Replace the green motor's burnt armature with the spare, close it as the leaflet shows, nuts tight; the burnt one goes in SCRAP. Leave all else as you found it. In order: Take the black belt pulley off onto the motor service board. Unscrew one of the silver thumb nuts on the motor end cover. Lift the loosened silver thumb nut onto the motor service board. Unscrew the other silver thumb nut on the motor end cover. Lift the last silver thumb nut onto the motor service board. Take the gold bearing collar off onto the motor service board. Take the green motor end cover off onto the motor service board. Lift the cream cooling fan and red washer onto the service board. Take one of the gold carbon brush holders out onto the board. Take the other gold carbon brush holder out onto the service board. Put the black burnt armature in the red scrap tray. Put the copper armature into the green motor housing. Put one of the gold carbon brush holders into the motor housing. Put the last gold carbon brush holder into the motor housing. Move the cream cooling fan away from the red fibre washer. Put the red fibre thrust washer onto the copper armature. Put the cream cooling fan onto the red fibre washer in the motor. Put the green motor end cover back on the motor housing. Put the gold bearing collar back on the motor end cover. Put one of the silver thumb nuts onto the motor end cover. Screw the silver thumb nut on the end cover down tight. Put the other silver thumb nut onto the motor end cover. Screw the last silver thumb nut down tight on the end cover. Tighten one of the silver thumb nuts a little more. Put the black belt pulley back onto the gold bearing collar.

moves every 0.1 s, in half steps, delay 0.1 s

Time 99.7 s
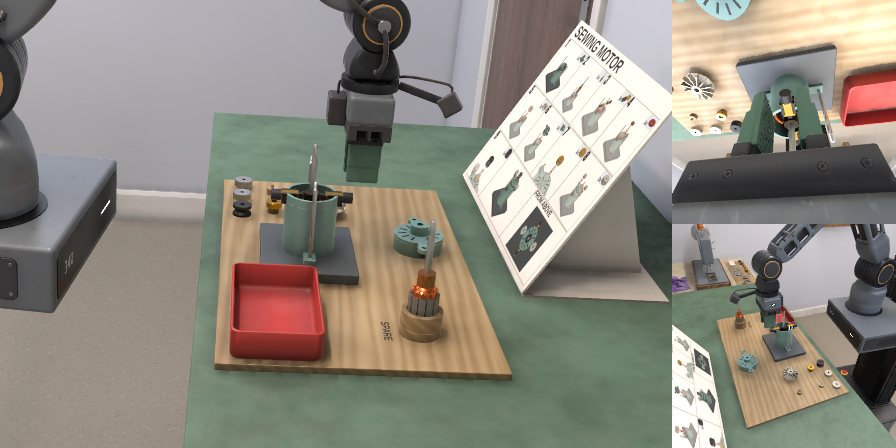C523 R521620578499600501508501400024e452523565

R500522500
R500532500
R500532500
R500526500
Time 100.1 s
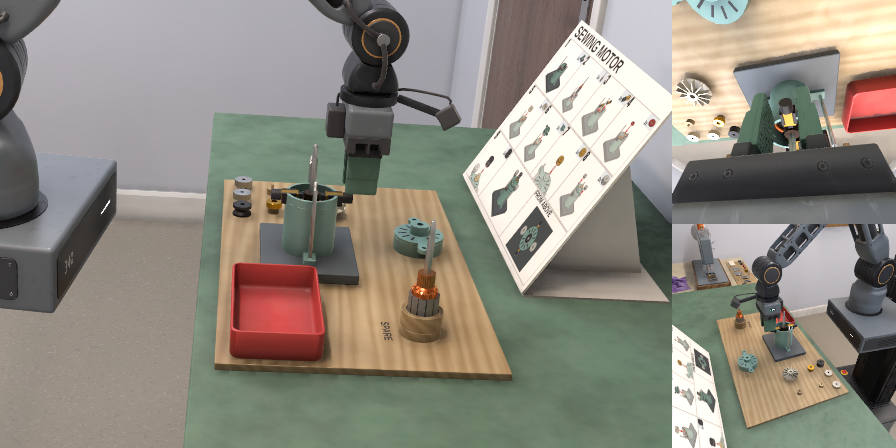C523 R521626578499600501508501400024e455525565

R500516500
R500508500
hold
hold
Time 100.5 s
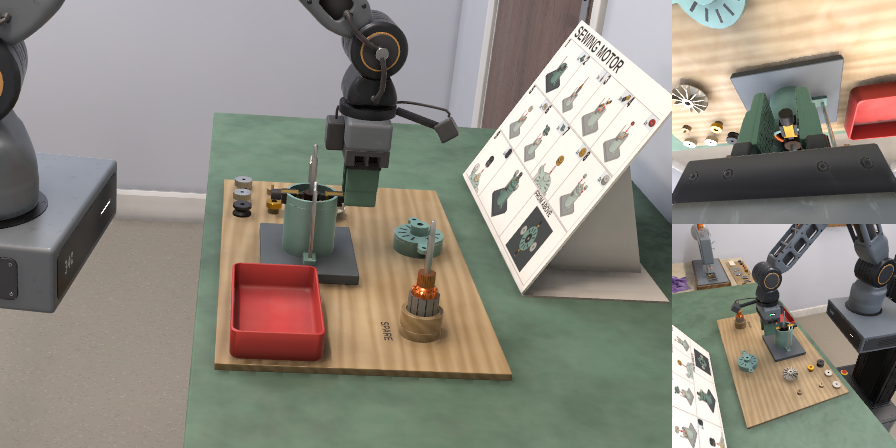C523 R521628578499600501508501400024e456526565

R500500500500500500475
hold
hold
hold
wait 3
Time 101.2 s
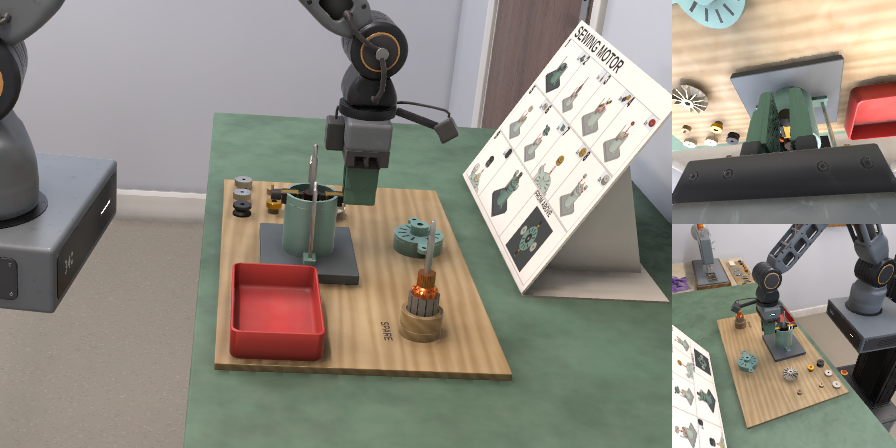C523 R521628578499600501508501400012e456526565

hold
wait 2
R500482500
R502464506499500498500
R509456528500500497500
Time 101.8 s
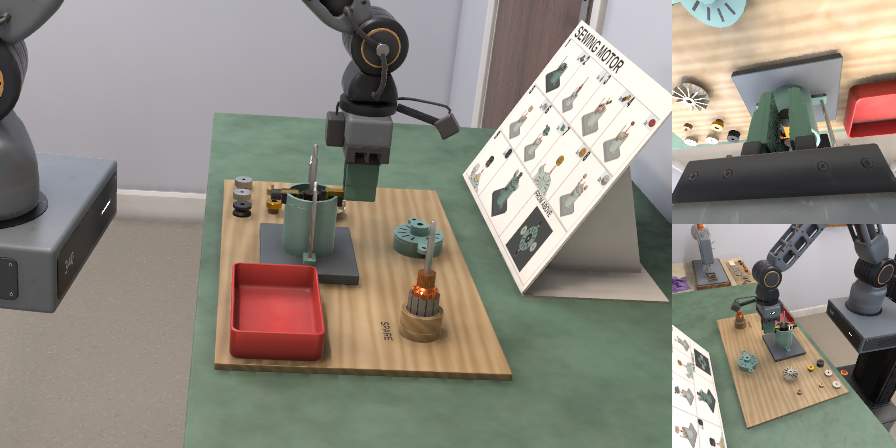C523 R522625578500600501508501400012e455526565

R520462555500500497500
R529480581500500497500
R534500593499500496500
R536516599501500494500
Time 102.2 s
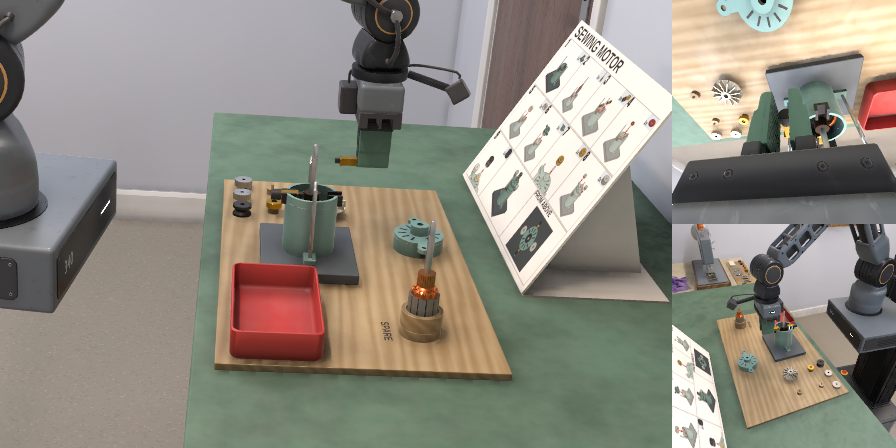C523 R526619592502600500508500400012e454526569

R536526599
R533534596502500496500
R534540593501500494500
R533548588502500493500
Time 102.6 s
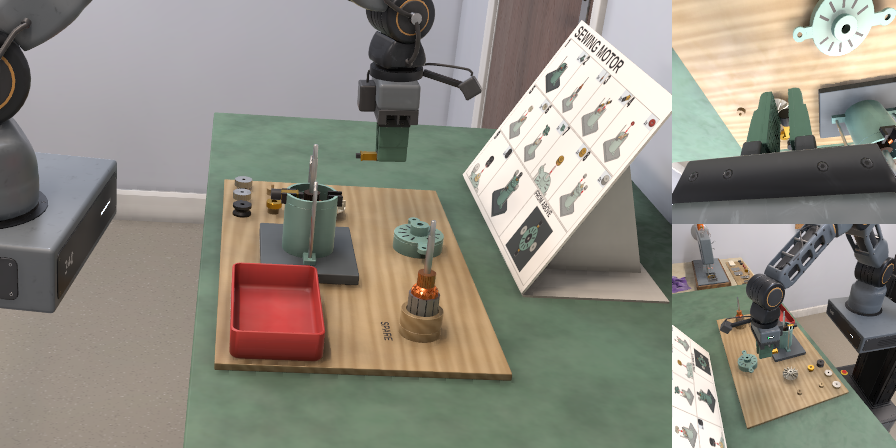C523 R534626615505600500508500400012e463538582

R532558584
R526568570501500494500
R520572553501500494500
R512562529
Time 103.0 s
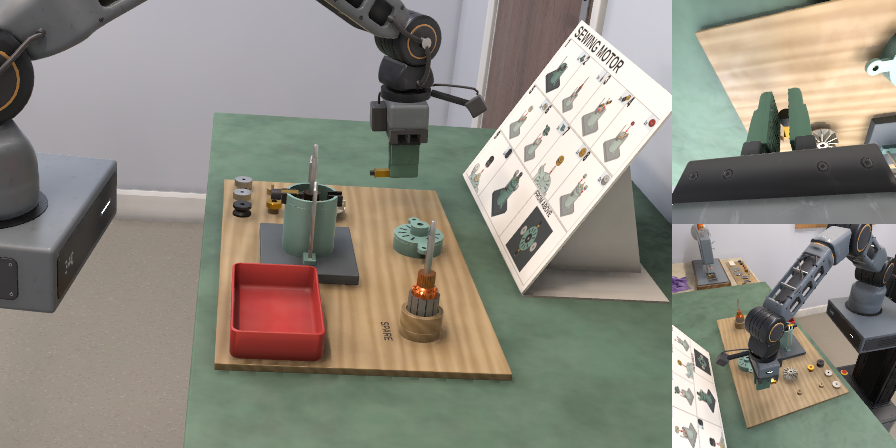C523 R539638629508600500508500400012e469549590

R505546509
R500530500
R499520498
R500512497
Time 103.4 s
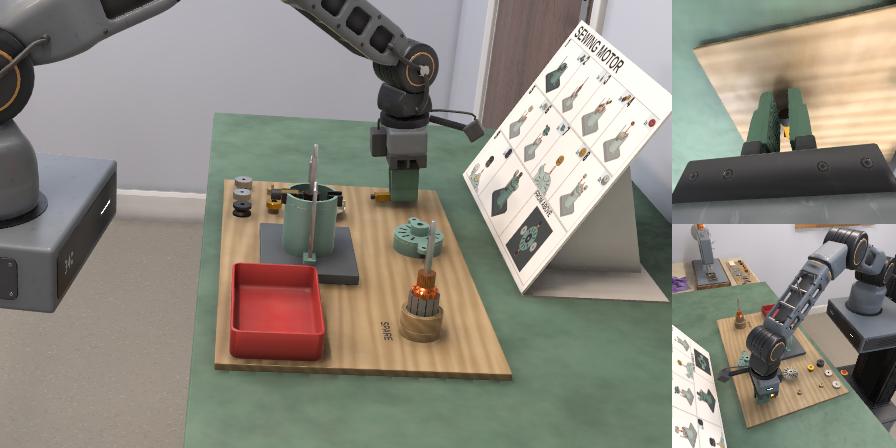C523 R540647631509600501508500400012e471557593

hold
hold
R502502499500500500513
hold
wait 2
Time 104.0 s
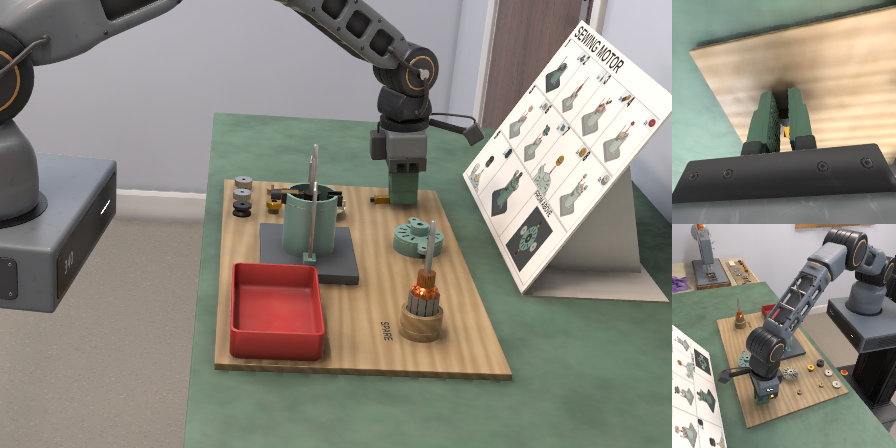C523 R540647631508600501508501400012e472557593

hold
hold
R499488498
R499470498
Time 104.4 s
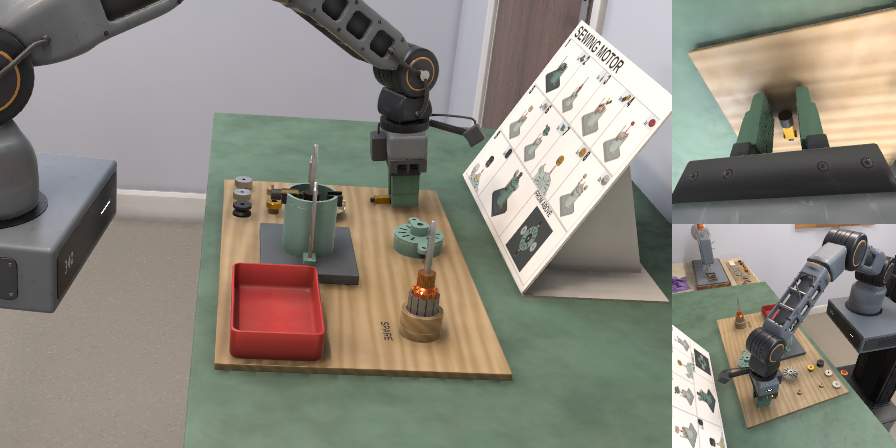C523 R540648631509600501508500400025e472557593

R495442494
R487418487
R478404474500500503500
R465404461
